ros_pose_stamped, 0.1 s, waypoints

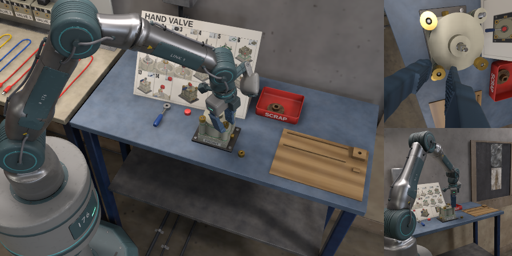R 522 345 117, 9 18 -98, 41 89 20, 29. Base. Camera 730 -508 1055, -24 62 -75, 94 35 -1
pose: {position: {x: 0.5223, y: 0.3449, z: 0.1167}, orientation: {x: 0.214, y: 0.972, z: 0.099, w: 0.022}}
gripper: {position: 0.0286}
base: {forward: 0.0000, left: 0.0000, turn_left: 0.000}

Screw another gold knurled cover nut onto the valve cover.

pose: {position: {x: 0.5166, y: 0.3462, z: 0.1171}, orientation: {x: -0.043, y: 0.994, z: 0.105, w: -0.007}}
base: {forward: 0.0000, left: -0.0005, turn_left: 0.000}
